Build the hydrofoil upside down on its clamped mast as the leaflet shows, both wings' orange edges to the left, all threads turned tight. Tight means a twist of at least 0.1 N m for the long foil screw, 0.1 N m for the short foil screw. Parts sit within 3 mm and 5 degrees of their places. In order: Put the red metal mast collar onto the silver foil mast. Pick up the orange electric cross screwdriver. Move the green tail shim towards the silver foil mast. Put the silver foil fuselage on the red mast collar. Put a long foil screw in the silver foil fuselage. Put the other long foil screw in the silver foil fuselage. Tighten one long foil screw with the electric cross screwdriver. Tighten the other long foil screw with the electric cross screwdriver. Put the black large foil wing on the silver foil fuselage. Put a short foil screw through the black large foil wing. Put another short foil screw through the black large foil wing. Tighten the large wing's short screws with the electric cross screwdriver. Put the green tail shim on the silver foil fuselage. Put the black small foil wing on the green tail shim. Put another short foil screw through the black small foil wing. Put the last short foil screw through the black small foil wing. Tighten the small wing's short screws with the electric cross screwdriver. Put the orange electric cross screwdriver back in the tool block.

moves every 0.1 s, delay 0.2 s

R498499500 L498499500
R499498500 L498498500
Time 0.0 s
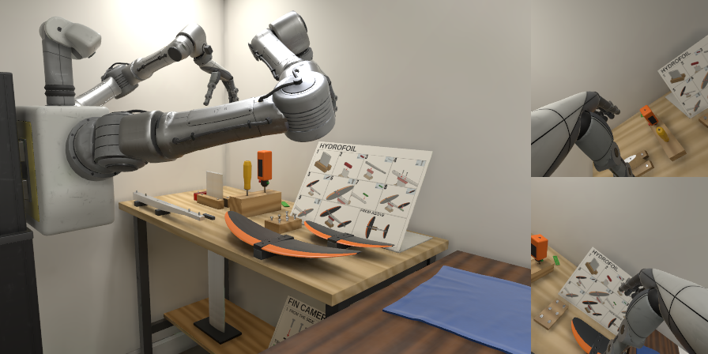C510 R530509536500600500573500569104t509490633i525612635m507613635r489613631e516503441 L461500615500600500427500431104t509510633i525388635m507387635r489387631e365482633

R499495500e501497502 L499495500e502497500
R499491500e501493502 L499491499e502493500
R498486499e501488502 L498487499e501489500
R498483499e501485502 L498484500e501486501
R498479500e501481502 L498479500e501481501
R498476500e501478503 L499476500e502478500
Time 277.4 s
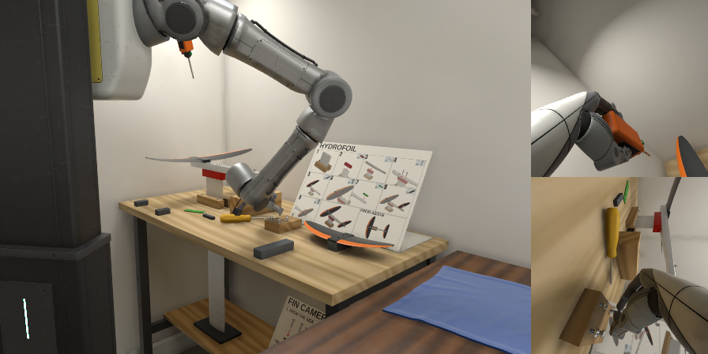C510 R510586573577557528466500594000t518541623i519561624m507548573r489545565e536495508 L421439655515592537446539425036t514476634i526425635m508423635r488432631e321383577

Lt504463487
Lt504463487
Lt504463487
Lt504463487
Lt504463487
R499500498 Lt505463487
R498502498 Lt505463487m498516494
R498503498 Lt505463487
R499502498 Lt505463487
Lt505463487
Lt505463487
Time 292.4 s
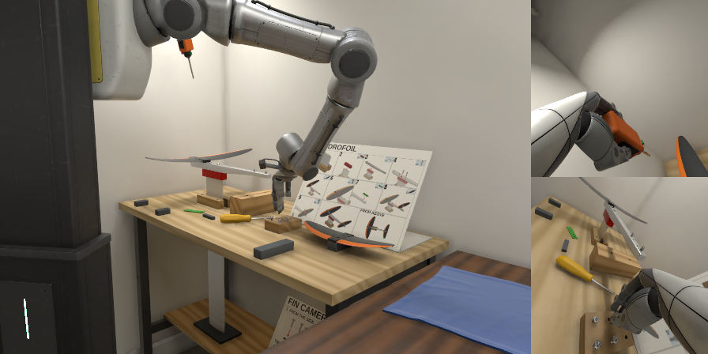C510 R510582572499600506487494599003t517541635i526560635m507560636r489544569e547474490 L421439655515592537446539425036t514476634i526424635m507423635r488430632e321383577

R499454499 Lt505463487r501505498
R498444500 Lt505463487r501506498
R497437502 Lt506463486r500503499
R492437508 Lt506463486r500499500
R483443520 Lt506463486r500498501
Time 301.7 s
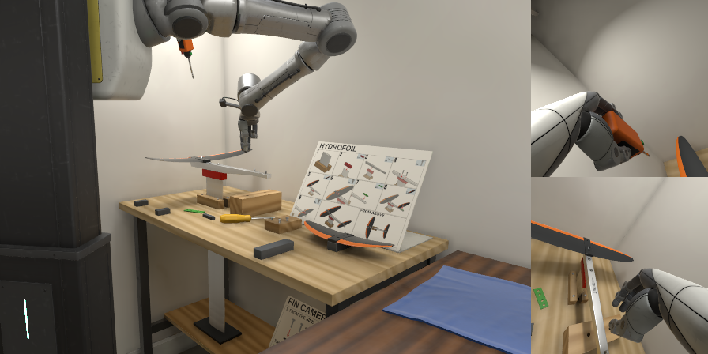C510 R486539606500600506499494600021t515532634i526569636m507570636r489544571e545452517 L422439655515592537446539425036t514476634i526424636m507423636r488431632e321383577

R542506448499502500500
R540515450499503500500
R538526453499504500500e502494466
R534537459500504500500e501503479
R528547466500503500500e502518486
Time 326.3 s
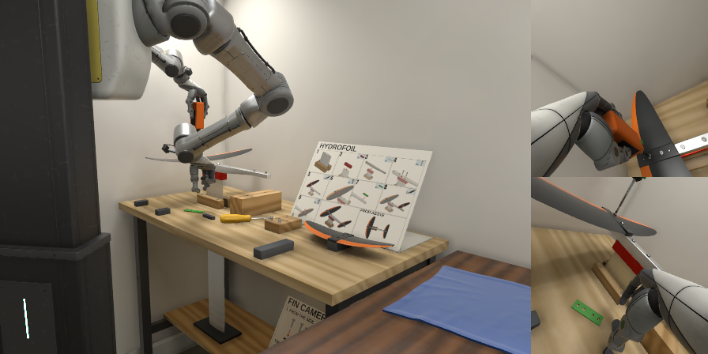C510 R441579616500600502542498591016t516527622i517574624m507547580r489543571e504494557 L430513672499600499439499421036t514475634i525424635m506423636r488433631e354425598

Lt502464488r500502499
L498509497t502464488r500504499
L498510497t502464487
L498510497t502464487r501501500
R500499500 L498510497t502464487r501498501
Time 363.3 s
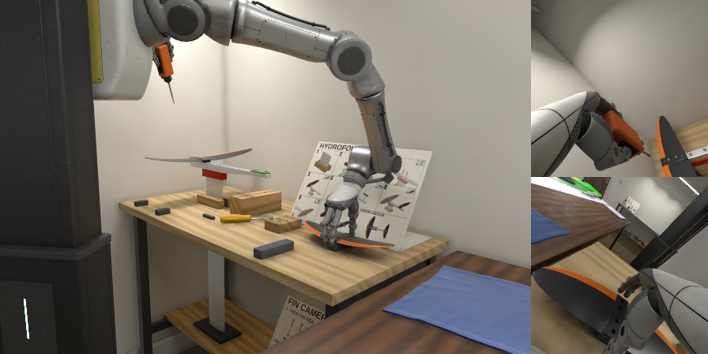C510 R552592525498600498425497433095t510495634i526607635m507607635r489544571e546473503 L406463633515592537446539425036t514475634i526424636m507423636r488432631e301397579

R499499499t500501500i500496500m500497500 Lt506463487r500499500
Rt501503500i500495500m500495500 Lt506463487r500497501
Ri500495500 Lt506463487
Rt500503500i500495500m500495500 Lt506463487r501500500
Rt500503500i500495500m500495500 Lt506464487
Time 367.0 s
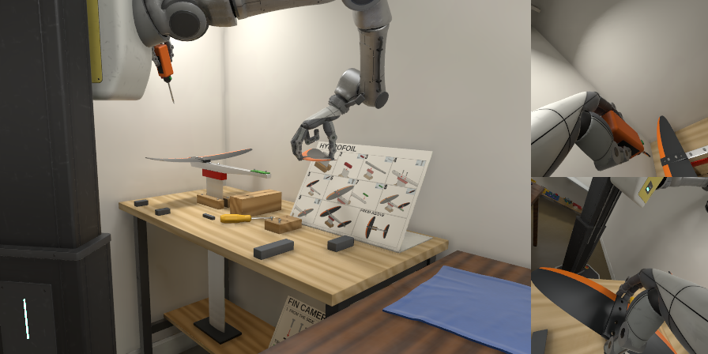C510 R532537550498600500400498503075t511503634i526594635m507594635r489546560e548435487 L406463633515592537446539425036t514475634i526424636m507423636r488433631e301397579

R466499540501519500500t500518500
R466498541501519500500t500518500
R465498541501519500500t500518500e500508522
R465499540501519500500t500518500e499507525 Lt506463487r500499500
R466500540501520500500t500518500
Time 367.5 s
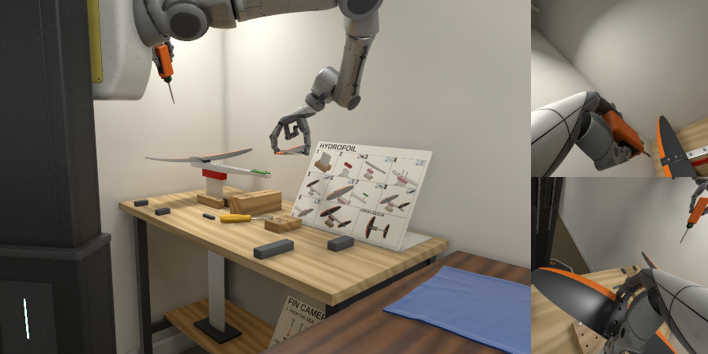C510 R515537570498600500407498536075t511503634i526594635m507594635r489546560e548439495 L406463633515592537446539425036t514475634i526424636m507423636r489433631e301397579

R466502540501519500500t500518500
R469506537501518500500t500518500 Lt507463487r500502499
R473513531502517500500t500518500i499491500
R479517524502515500500t501518500
R484516516501511499500t501518500
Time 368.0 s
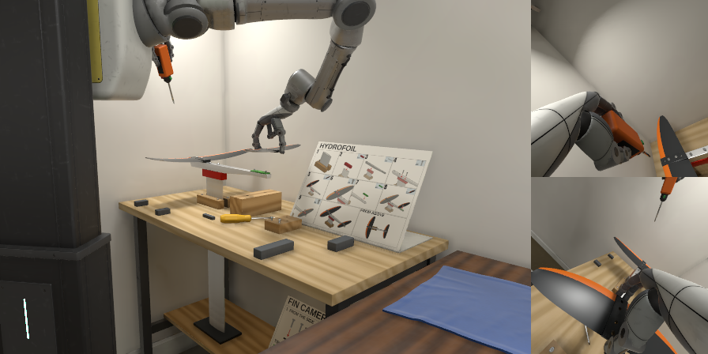C510 R500538589498600500422498562075t511503634i526594635m507594635r489546560e547442507 L406463633515592537446539425036t514475634i526424636m507423636r488432631e301397579

R490512509501507499500t501518500
Rt501518500
R498501500t501518500
Rt501518500
Rt501518500
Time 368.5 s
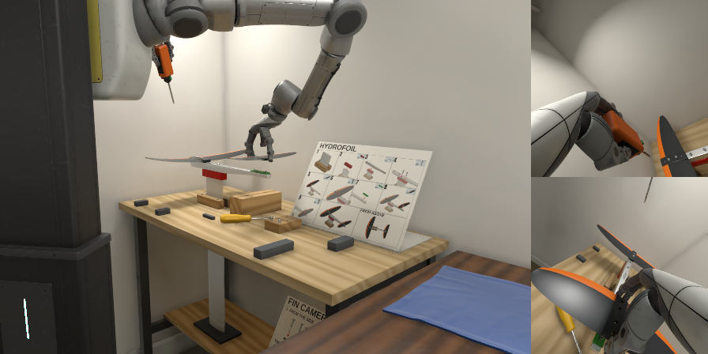C510 R494545597498600502434498575075t511503634i526594635m507594635r489546560e545445517 L406463633515592537446539425036t514475634i526424636m507423636r488433630e301397579

Rt501518500
Rt501518500
Rt501518500
Rt501518500
R499502499500501500500t501518500
R499509499t501518500
R499515499499502499500t501518500
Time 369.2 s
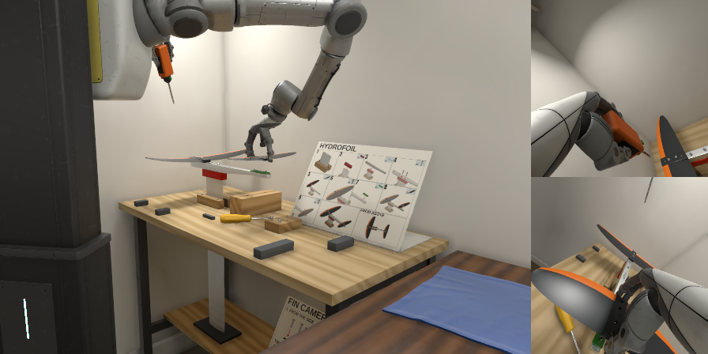C510 R494545597499600502434497575075t511503634i526594635m507594635r489546560e545445517 L406463633515592537446539425036t514475634i526424636m507423636r488433630e301397579

R499516499t501518500
R498511500t501518500
R498505499t501518500
Rt501518500
Rt501518500
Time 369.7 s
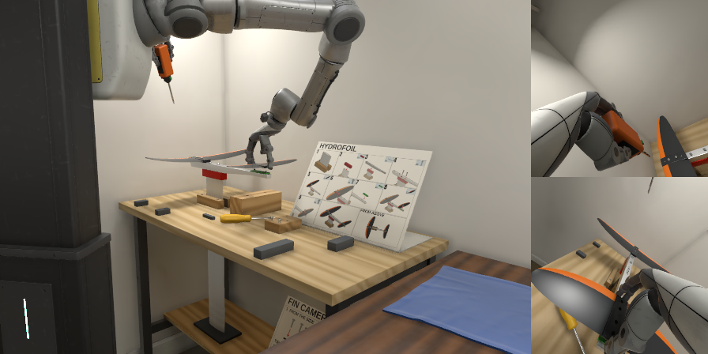C510 R494553597499600501435499576075t511503634i526594635m507594635r489546560e544449519 L406463633515592537446539425036t514475634i526424636m507423636r488433630e301397579

Rt501518500
Rt501518500
Rt501518500
R499499499t502518500
R499500499500501500500t502518500
R499502499t502518500
R499503499
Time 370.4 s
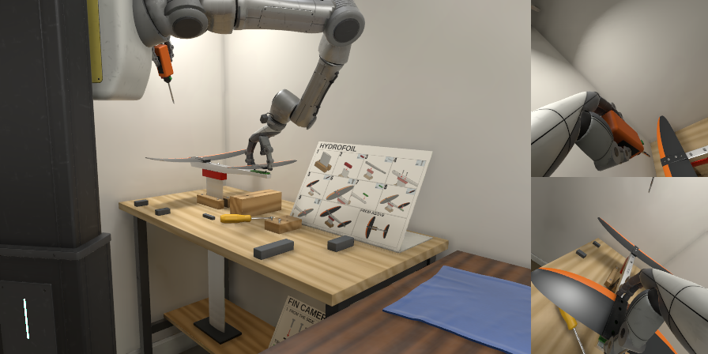C510 R494553597499600501435499576075t511503634i526594635m507594635r489546560e544449519 L406463633515592537446539425036t514475634i526424636m507423636r488433630e301397579

R499503499
R498503499
R498503499
R499504499
R499503499
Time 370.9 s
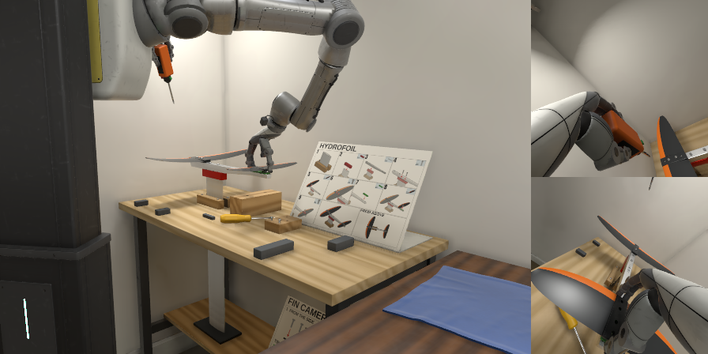C510 R494555597499600501436498577075t511503634i526594635m507594635r489546560e544451519 L406463633515592537446539425036t514475634i526424636m507423636r488433630e301397579

hold
hold
hold
R499499499500500500500
hold
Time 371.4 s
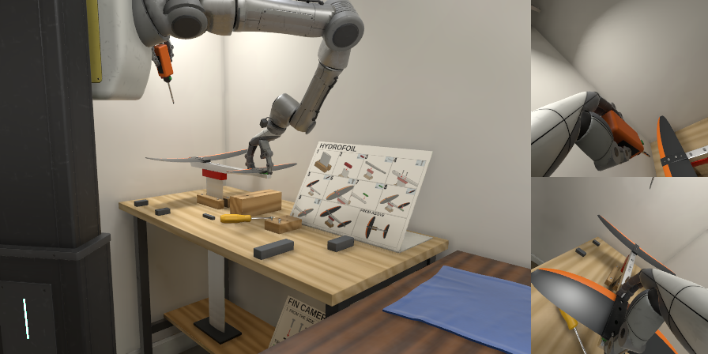C510 R494556597499600502436498577075t511503634i526594635m507594635r489546560e544453519 L406463633515592537446539425036t514475634i526424636m507423636r488433630e301397580

hold
hold
R499498499
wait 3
R498499499t502514500i499493500m499493499
Rt501505500i500498500m500498500
Rt500499500i500501500m500501500
hold
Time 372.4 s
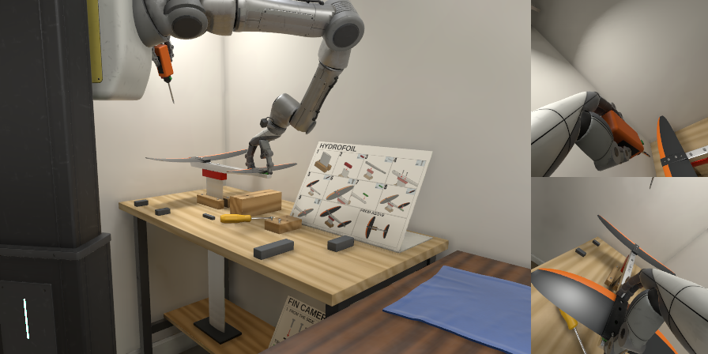C510 R494556597499600502436498577076t511502634i526594635m507594635r489546560e544452519 L406463633515592537446539425036t514475634i526424636m507423636r488433630e301397579

Ri500501500m500501500
Rt500500501i500501500m500501500
Rt500498500i500503500m500503500
Rt499493500i500508500m500510500r500499503
Rt499490499i500511500m500511500r500498506
Rm500509500r500497507
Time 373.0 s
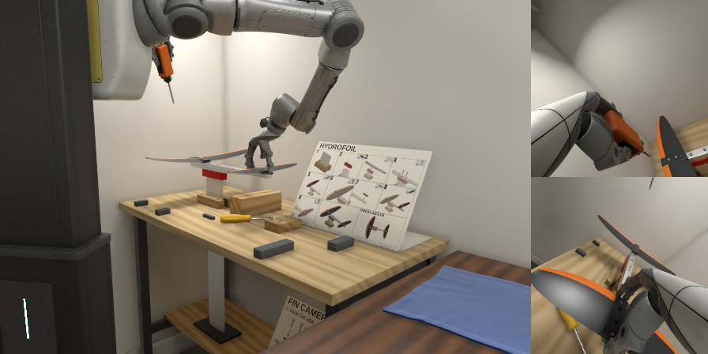C510 R493556597499600502436498577086t510497634i526599635m507600635r489546561e544452519 L406463633515592537446539425036t514475634i526424636m507423636r488433630e301397579

R499497499t500499500m500503500r500499506
R500490499t500503500r500500505
R501482500499500499500t501504500
R506474504r500500502
R511471509
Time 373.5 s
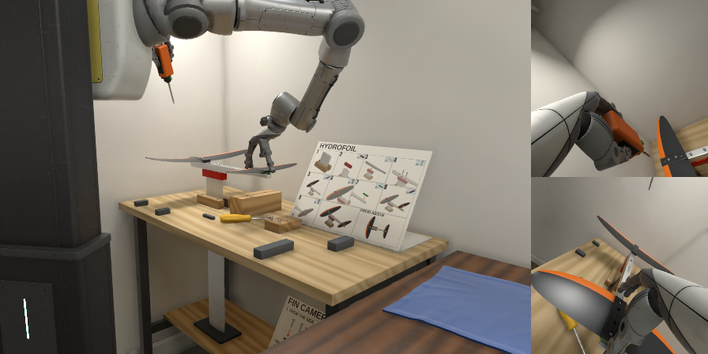C510 R494553597499600502436498577099t509492634i526607635m507608635r489544570e544451519 L406463633515592537446539425036t514475634i526424636m507423636r488433630e301397579

R513476510
R511483508
R506491504
hold
hold
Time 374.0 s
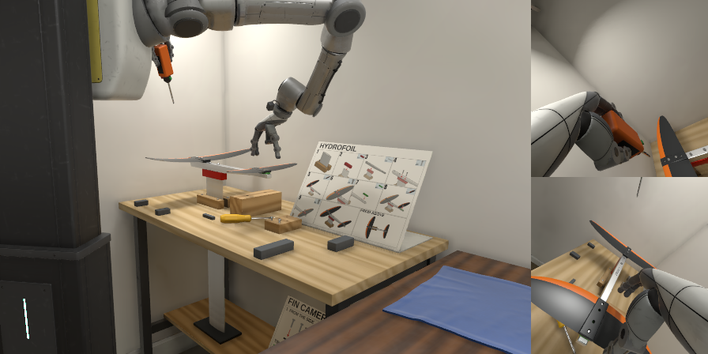C510 R500543602499600501436499577096t510495633i526607635m507608635r489544571e544443518 L406463633515592537446539425036t514475634i526424636m507423636r488433630e301397579

hold
hold
R501495489500503500500t501503500i499498500m500498500
R505492477501506501500t501507500i499495500m500494500
R509490462501509501500t501509500i500492500m500491500
R511492451501511500500t502510500i500490500m500490500
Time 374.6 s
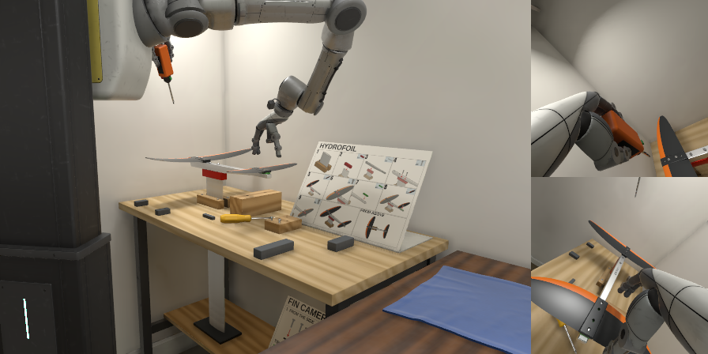C510 R500542599499600501438499579093t510497633i526606635m507606635r489544571e545442517 L406463633515592537446539425036t514475634i526424636m507423636r488433630e301397579

R513495445501513500500t502510500i500490500m500490500
R513502444501514501500t502511501i500490500m500489500
R511519453500515501500t502511501i500490500m500489500
R508537466500516500500t502511500i500489500m500489500
R504552481501515500500t501509500i500489500m500490500
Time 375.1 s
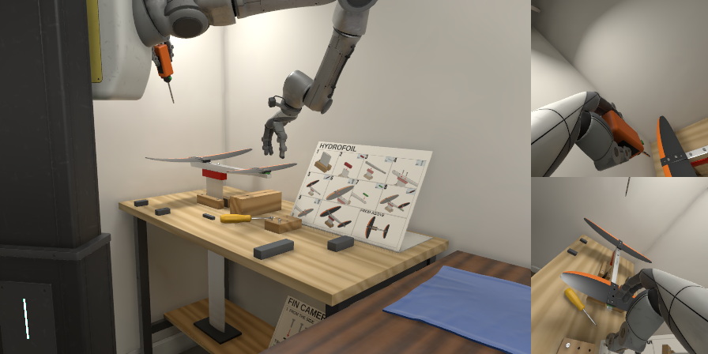C510 R507542573499600503459496591057t513515634i525588635m507588635r489544571e548435491 L406463632515592537446539425036t514475634i526424636m507423636r488433630e301397579

R502558490501514500500t501509500i500489500m500490500
R500556494501513500500t501509500i500490500m500490500
R500549495501511500500t501508500i500495500m500495500e499539516
R500537496501509500500t500503500i500495500m500495500e498531512
R499525497501506499500t500499500i500499500m499500500e498522509
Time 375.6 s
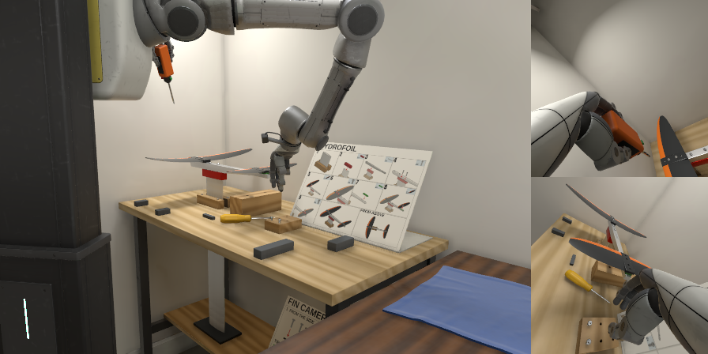C510 R509567567499600504481496598028t515528634i525573636m507573635r489544571e549451493 L406463633515592537446539425036t514475634i526424636m507423636r488433630e301397580

R499513498t500504499i500496499m500497499r500500499
Rt500501500i500499500m500499500r500499500
Rt500502500i500499500r500499500
Rt500507498i500496499m500497499r500500498
Rt500501500i500499500m500499500r500501500
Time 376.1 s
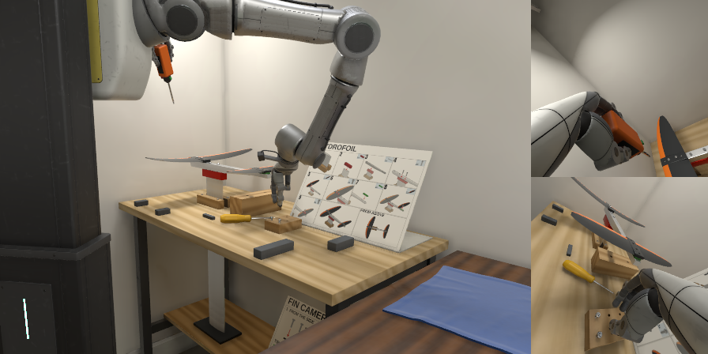C510 R509576566499600505488495599022t515532634i525569635m507570635r489543571e549461496 L406463633515592537446539425036t514475634i526424636m507423636r488433630e301397579

Rt500498501i500502501m500500501 Lt508463486i497520494r500501501
R498500499i500503501
R493505499m500501500r500500501 Lt508463486r500499501
R488512500 Lt508463486m499517493r500496501
R486519500
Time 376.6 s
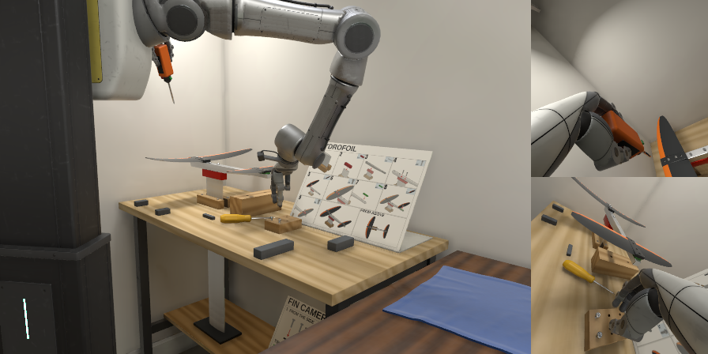C510 R509577566500600505488495599021t515532634i526569636m507569636r489544571e549461496 L406463633515592537446539425036t514475634i525424636m507423636r488433632e301397579

R488523500
R491521499 Lr500499500
R495516499
R498508499
R499502499 Lr500501500
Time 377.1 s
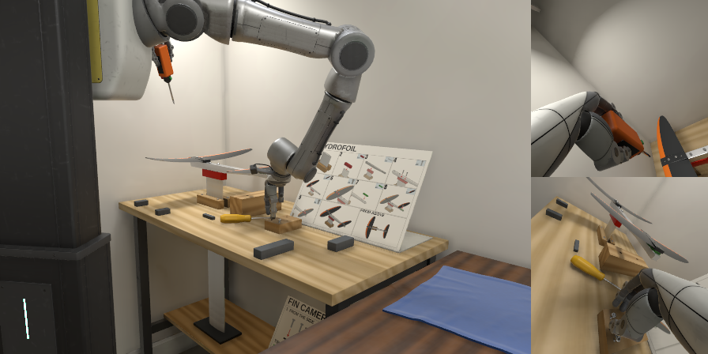C510 R504588567499600505488495599022t515531635i526570636m507570635r489544571e547472500 L406463633515592537446539425036t514475634i525424636m506423635r488431632e301397579

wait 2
Lm500516494r500498500
hold
Rt501503500i500497500m500499500
Rt501506500i500494500m500495500 Li498520495r500503499
Rt501506500i500494500
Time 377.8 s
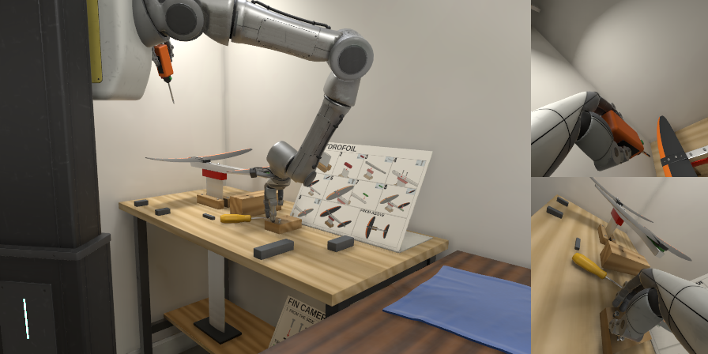C510 R504589567500600505488495599021t515532635i526569636m507570635r489544571e546473500 L406463633515592537446539425036t514475634i525424636m507423635r488431631e301397579

Rt501505500i500494500m500495500
Rt501505500i500494500m500495500 Lr501500500
Rt501505500i500493500m500495500 Lr500498501
Rt501505500i500494499m500495500
Rt500502499i500497499m500499500
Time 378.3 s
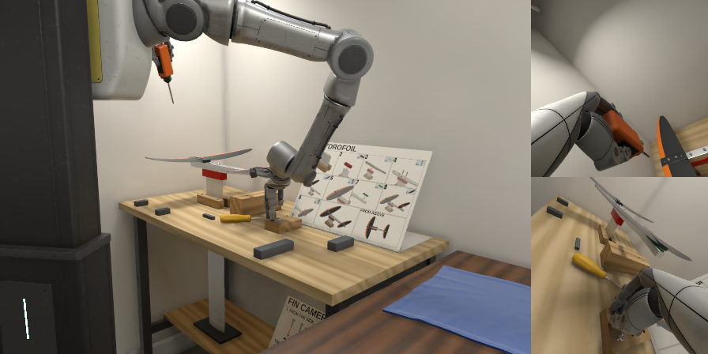C510 R504588567500600505488495599004t517540635i526559636m507562635r489544571e546473500 L406463633515592537446539425036t514475634i526424636m507423635r488432631e301397579

Rt500503499r500500499
Rm500499499r500500498
Ri499500500
Rr500500498
hold
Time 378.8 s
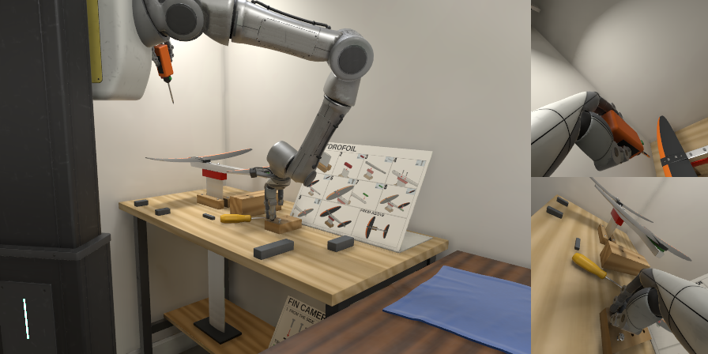C510 R504588567500600505488495599003t517540635i526557636m507561636r489544570e546473500 L406463633515592537446539425036t514475634i526424636m507423636r488432632e301397579

R499498499
R499492499
R499485499e502488502
R499476499e503481502
R499470499e504476499
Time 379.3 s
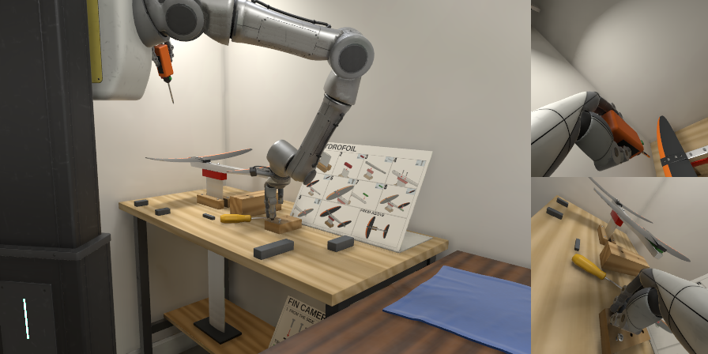C510 R504586567500600505488495599003t517541635i526558636m507561636r489544569e547470500 L406463633515592537446539425036t514475634i526424636m507423636r488432632e301397579

R499460499e505468495
R499450499e505459491
R499442499e503454488 Le501500501
R499439500e501453485
R497441507e499460486
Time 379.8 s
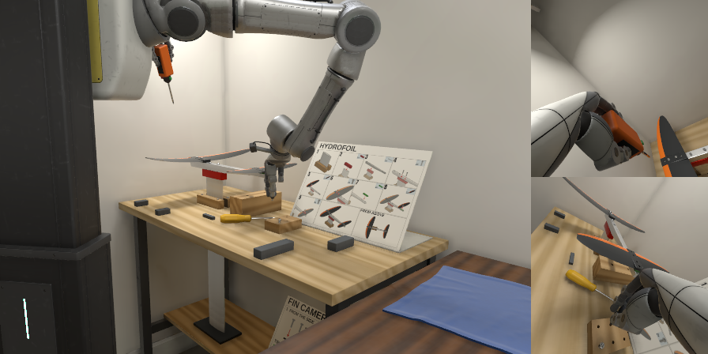C510 R504564567500600505488495599003t517541635i526558636m507561636r489544569e549452496 L406463633515592537446539425036t514475634i526424636m507423636r488432632e301397580

R495446517e497468495
R492466535e498486516
R490485549e497504536
R489497553e496510545
R490500547e494509543
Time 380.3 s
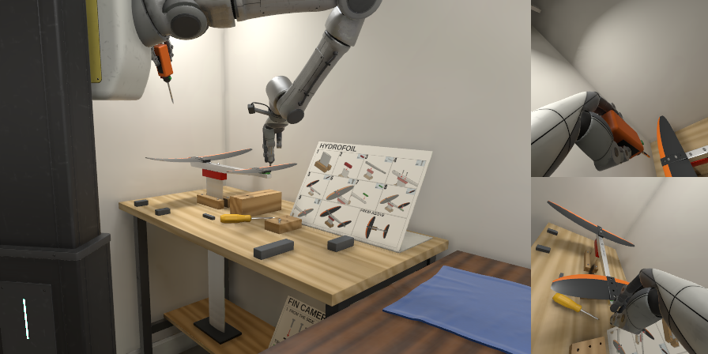C510 R502543577499600505488495599003t517541635i526558636m507561636r489544569e549439494 L406463632515592537446539425036t514475634i526424636m507423636r488432632e301397579

R492506531e495511532
R495510515501501500500e496512521
R497508503e498511510
Re499505505 Lt507464487r501500500
R499499499
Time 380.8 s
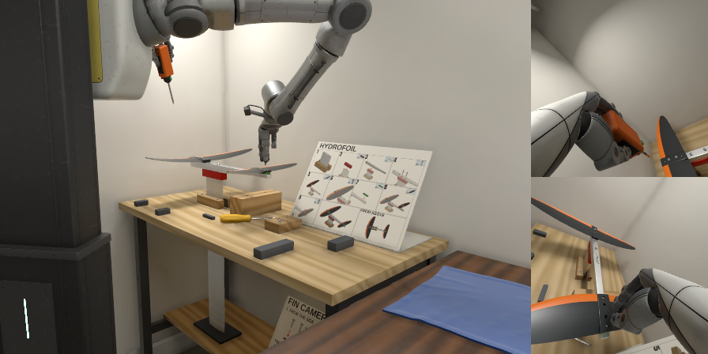C510 R498546594499600505488495599003t517541635i526558636m507561636r489544569e546443511 L406463633515592537446539425036t514475634i526424636m507423636r488432632e301397580

hold
hold
hold
hold
hold
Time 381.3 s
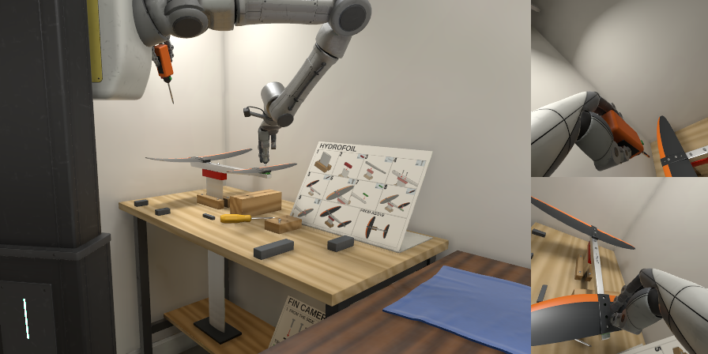C510 R498547594499600505488495599003t517541635i526558636m507561636r489544569e546444512 L406463633515592537446539425036t514475634i526424636m507423636r489432632e301397580

hold
R496502499
R493504500
R493505500
R496504499
R498502498
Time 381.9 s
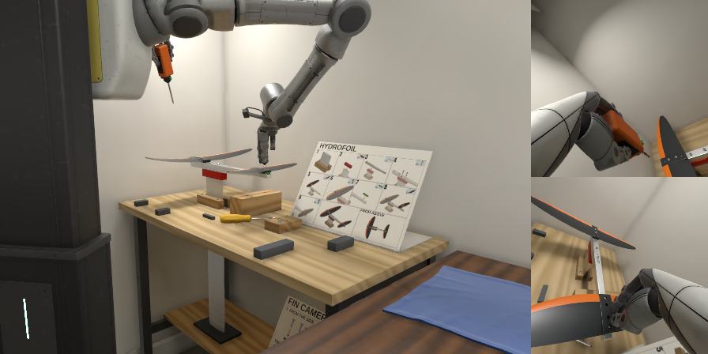C510 R497548594499600505489495599003t517541635i526558636m507561636r489544569e546446513 L406463633515592537446539425036t514475634i526424636m507423636r489432632e301397580

hold
hold
hold
Lt508464487r500501499
hold
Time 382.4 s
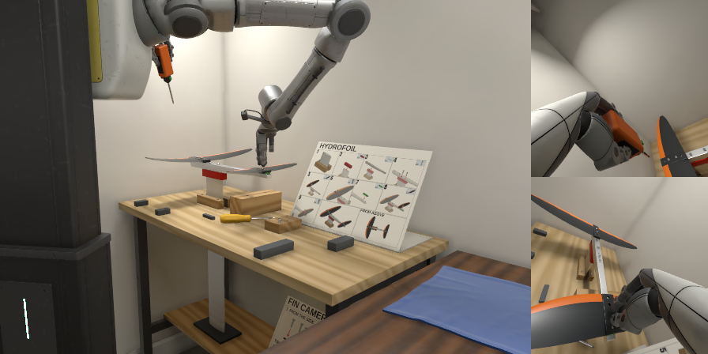C510 R496549594499600505488495599003t517541635i526558636m507561636r489544569e546447513 L406463633515592537446539425036t514475634i526424636m507423635r489432632e301397580

hold
Lt508464487r500503499
hold
R498499499
R498500499 Lt508463487r500501500
R499501499
R499501499
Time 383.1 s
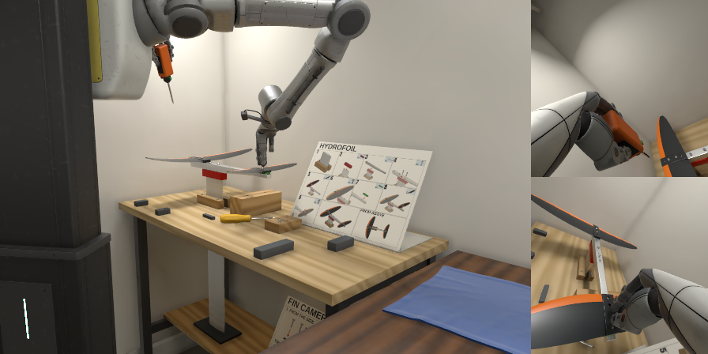C510 R496549594499600505488495599003t517541635i526558636m507561636r489544569e546447513 L406463633515592537446539425036t514475634i526424636m507423635r488433631e301397580

R499501499 Lt508463487r500499500
hold
R499501499
R499501499 Lt508464487r500502500
R499502498
